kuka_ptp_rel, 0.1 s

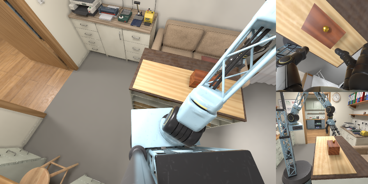R joints 36 30 -18 109 13 42 15, 460 -474 283, 0 0 -100, 23 -97 0, 86, tips 0 -56 176, 30 125 157, 0 54 178, -30 125 157. Torso joints 662. Camera 1 200 952, 43 -2 -90, -5 -100 0

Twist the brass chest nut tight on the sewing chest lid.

PTP_REL {A1 1.43, A2 -0.93, A3 0.97, A4 0.87, A5 -0.85, A6 -0.28, A7 -4.80}
GRIP(89.5)
